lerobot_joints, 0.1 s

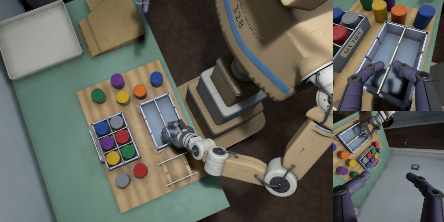R joints 59 84 -28 143 -52 13 111, 345 -216 496, 48 70 -53, 34 41 85, 71, tips 0 -44 146, 0 43 147. L joints 39 32 -69 83 -35 -11 130, 408 78 100, 26 -64 -73, -94 -35 -2, 14, tips 0 16 146, 0 -16 146. Torso joints 683. Base. Camera 510 270 1315, -10 -20 -97, -89 45 0
{"right_j1.pos": 58.5, "right_j2.pos": 83.7, "right_j3.pos": -28.0, "right_j4.pos": 143.2, "right_j5.pos": -51.8, "right_j6.pos": 12.8, "right_j7.pos": 110.6, "right_grip.pos": 56, "right_thumb_x.pos": 0.0, "right_thumb_y.pos": -44.4, "right_thumb_z.pos": 146.3, "right_index_x.pos": 0.0, "right_index_y.pos": 43.3, "right_index_z.pos": 146.8, "left_j1.pos": 39.0, "left_j2.pos": 31.6, "left_j3.pos": -69.3, "left_j4.pos": 83.5, "left_j5.pos": -35.1, "left_j6.pos": -11.3, "left_j7.pos": 130.4, "left_grip.pos": 11, "left_thumb_x.pos": 0.0, "left_thumb_y.pos": 15.6, "left_thumb_z.pos": 146.3, "left_index_x.pos": 0.0, "left_index_y.pos": -15.5, "left_index_z.pos": 146.3, "t1.pos": 683.4, "forward.pos": 0.0, "left.pos": 0.0, "turn_left.pos": 0.0}

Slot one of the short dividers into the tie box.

{"right_j1.pos": 58.4, "right_j2.pos": 83.7, "right_j3.pos": -28.0, "right_j4.pos": 143.3, "right_j5.pos": -51.6, "right_j6.pos": 12.7, "right_j7.pos": 110.6, "right_grip.pos": 57, "right_thumb_x.pos": 0.0, "right_thumb_y.pos": -44.2, "right_thumb_z.pos": 146.3, "right_index_x.pos": 0.0, "right_index_y.pos": 43.7, "right_index_z.pos": 146.8, "left_j1.pos": 33.8, "left_j2.pos": 34.6, "left_j3.pos": -66.9, "left_j4.pos": 89.8, "left_j5.pos": -29.6, "left_j6.pos": -18.8, "left_j7.pos": 134.3, "left_grip.pos": 12, "left_thumb_x.pos": 0.0, "left_thumb_y.pos": 15.6, "left_thumb_z.pos": 146.3, "left_index_x.pos": 0.0, "left_index_y.pos": -15.6, "left_index_z.pos": 146.2, "t1.pos": 683.4, "forward.pos": 0.0, "left.pos": -0.1, "turn_left.pos": 0.0}
